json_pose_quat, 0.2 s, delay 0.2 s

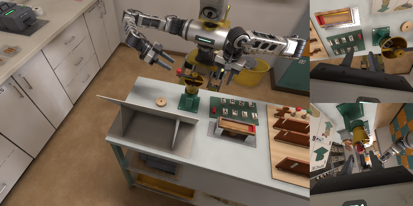R 444 -60 1125, -17 86 -48, -98 -18 2, 46. L 424 193 1121, 0 0 -100, -15 -99 0, 42. Base. Camera 1098 236 1713, -54 -32 -78, -49 87 -2
{"right": {"position": [0.444, -0.060, 1.125], "rotation": [0.321, -0.659, 0.554, 0.396], "gripper": 0.046}, "left": {"position": [0.424, 0.193, 1.121], "rotation": [0.001, -0.997, 0.073, -0.002], "gripper": 0.042}, "base": [0.000, 0.000, 0.000]}

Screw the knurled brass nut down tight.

{"right": {"position": [0.444, -0.103, 1.153]}}
